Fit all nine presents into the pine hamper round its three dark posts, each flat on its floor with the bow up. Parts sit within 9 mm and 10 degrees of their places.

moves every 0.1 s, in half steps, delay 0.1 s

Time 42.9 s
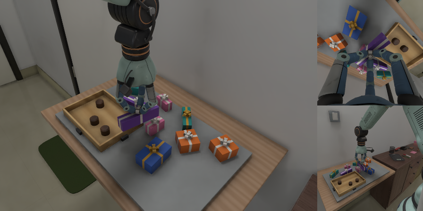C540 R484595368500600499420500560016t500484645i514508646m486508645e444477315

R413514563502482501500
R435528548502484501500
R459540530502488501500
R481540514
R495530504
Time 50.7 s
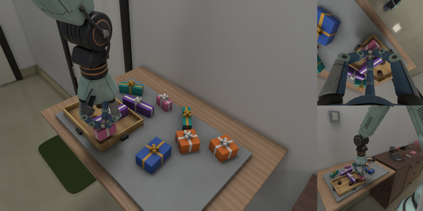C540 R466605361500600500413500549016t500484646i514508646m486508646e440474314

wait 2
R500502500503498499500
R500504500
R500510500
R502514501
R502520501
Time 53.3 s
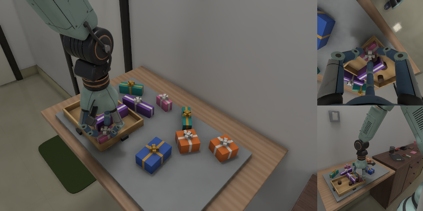C540 R466612361500600501412499548038t500473647i524513647m476513647e442478317

R513474499
R535466497
R564466494
R594476492
R612490490
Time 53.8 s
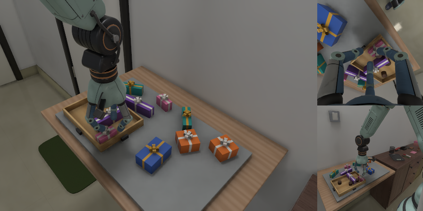C540 R476605360500600501412499548038t500473647i524513647m476513647e445477313

R619498490498498499500
R619500490
R619500490
R619500490
R621502491
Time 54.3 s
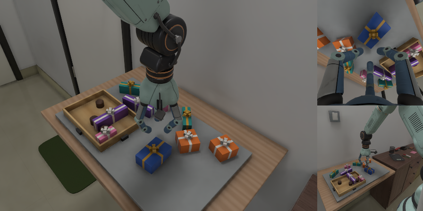C540 R505604358499600501412499547039t500473647i524513647m476513647e457484314

R621502491
R616502490498500499500
R606504491
R591510493
R571516494
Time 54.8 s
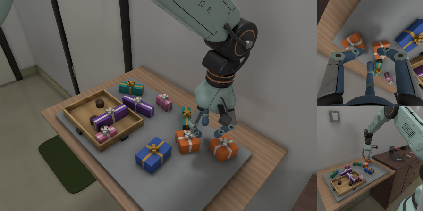C540 R539605355499600500412499548039t500473647i524513647m476513647e476502315

R545522496
R522522500
R507512500
hold
R500500500500498500500
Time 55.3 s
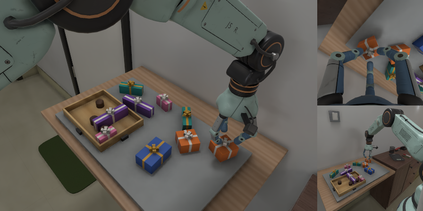C540 R548609354499600500412500548039t500473647i524513647m476513647e480509315

hold
hold
hold
R500506500t500505500i496498500m505498500
R500514500501500498500
R499518502t500505500i496498500m505498500
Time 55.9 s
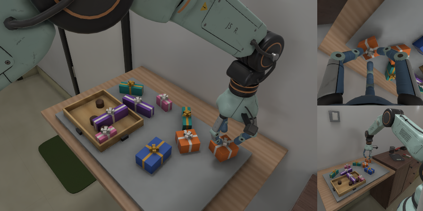C540 R548610354499600500412500547037t500474647i523513647m477513647e480509315

R499516502t500505500i496498500m504497500
R500510500t500505500i496498500m504497500
R500506500t500505500i496497500m504497500
Rt500505500i496497500m505497500
R500502500t500501500i495497500m505497500
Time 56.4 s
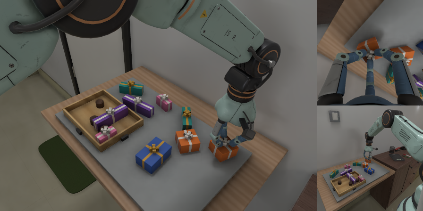C540 R548613355500600500412500547020t500483647i517509647m484509647e481510315

Rt500503498i495497497m505497497
Rt500510495i487493492m513493492
Rt500517491i480489487m520489486
Rt500517491i479489487m521488486
R500498500
